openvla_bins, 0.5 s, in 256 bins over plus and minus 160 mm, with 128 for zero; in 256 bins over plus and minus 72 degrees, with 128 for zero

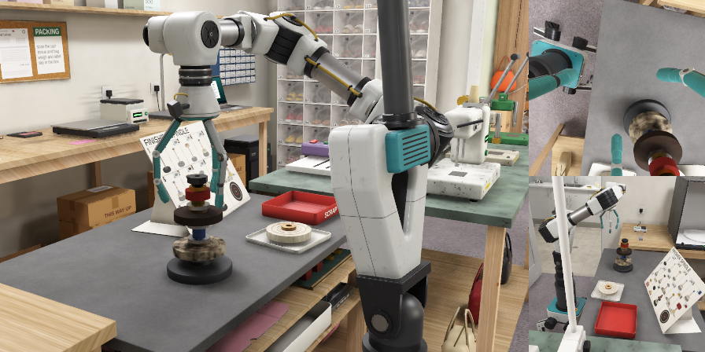R -121 35 1061, 0 97 23, -65 -17 74, 109, tips 0 -60 200, 53 30 200, -53 30 200. Base. Camera 519, 0 -97 -23

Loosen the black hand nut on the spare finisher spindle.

121 102 172 128 226 151 97 128 143 128 115 120 128 141 120 128 128 128 128
